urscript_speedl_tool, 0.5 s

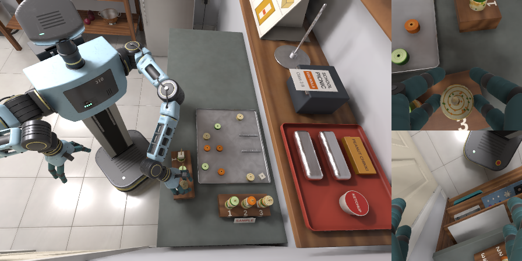R -400 754 261, 0 100 0, 41 0 91, 112, tips 19 -66 131, 19 66 131, -19 66 131, -19 -66 131. L 34 918 229, 64 76 -8, -12 0 -99, 26, tips 19 22 131, 19 -21 130, -19 -25 131, -19 26 131. Base. Camera 1027, 7 87 48, 100 -8 0

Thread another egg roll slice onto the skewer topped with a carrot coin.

speedl(in_tool([0.000, 0.000, 0.000, 0.00, 0.00, 0.00]), a=5) # right
rq_move(0) # right
set_thumb([0.000, 0.000, 0.000]) # right
set_index([0.000, 0.000, 0.000]) # right
set_middle([0.000, 0.000, 0.000]) # right
set_ring([0.000, 0.000, 0.000]) # right
speedl(in_tool([-0.002, 0.000, 0.001, 0.00, 0.00, 0.00]), a=5) # left
rq_move(116) # left
set_thumb([0.000, 0.036, 0.000]) # left
set_index([0.000, -0.040, 0.003]) # left
set_middle([0.000, -0.038, 0.002]) # left
set_ring([0.000, 0.035, 0.002]) # left
set_base([0.000, 0.000, 0.000])
